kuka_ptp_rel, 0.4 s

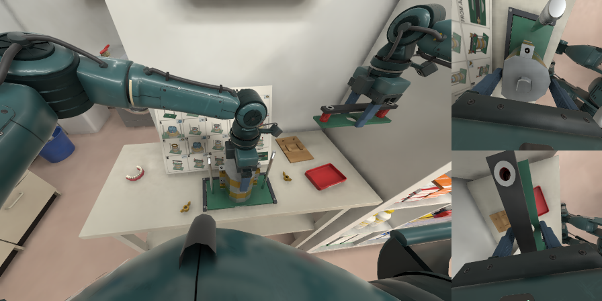R joints 119 69 -107 91 -81 99 -68, 448 -426 246, 0 -1 -100, -100 1 0, 52. L joints 105 -2 -107 91 105 -74 -2, 377 -87 129, 0 1 -100, -100 2 0, 97. Torso joints 422. Base. Head -7 46. Camera 110 -11 501, 69 -9 -72, -12 -99 0

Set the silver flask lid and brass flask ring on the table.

R: GRIP(39.6)
L: PTP_REL {A1 -0.16, A2 -0.18, A3 -0.07, A4 -0.32, A5 -0.03, A6 -0.05, A7 -0.17}
L: GRIP(69.9)
